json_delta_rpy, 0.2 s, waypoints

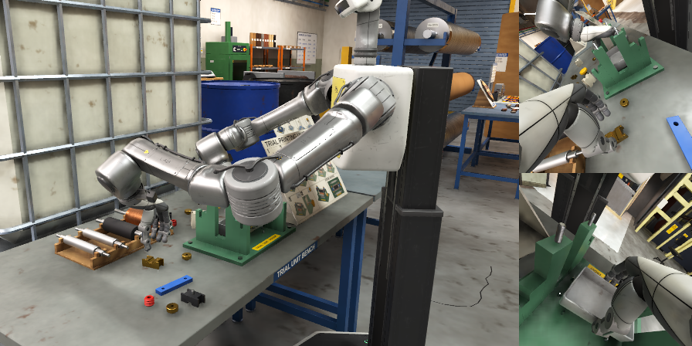R 393 50 62, 1 -1 -100, -86 51 -1, 72, tips 11 6 134, 25 94 135, 7 95 135, -11 95 131. L 603 248 73, 0 0 -100, 34 94 0, 42, tips 14 -21 134, 25 -79 135, 6 -80 135, -11 -81 131. Base. Camera 318 1279 539, 2 -97 -26, -100 -3 2

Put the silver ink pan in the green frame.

{"right": {"grip": 0.55, "thumb": {"thumb_x": 2.0, "thumb_y": 28.0, "thumb_z": -3.0}, "index": {"index_x": -1.0, "index_y": -14.5, "index_z": -0.5}, "middle": {"middle_x": -0.4, "middle_y": -8.0, "middle_z": -1.0}, "ring": {"ring_x": -0.1, "ring_y": -2.9, "ring_z": 0.0}}, "left": {"position": {"x": 0.7, "y": 1.0, "z": -0.5}, "rotation": {"roll": 0.2, "pitch": 0.0, "yaw": 0.2}, "grip": 0.41, "thumb": {"thumb_x": 0.2, "thumb_y": 0.3, "thumb_z": 0.3}, "index": {"index_x": 0.1, "index_y": -0.5, "index_z": 0.1}, "middle": {"middle_x": 0.0, "middle_y": 0.1, "middle_z": 0.2}, "ring": {"ring_x": 0.0, "ring_y": 0.2, "ring_z": 0.0}}, "base": {"forward": 0.7, "left": -0.1, "turn_left": 0.0}}
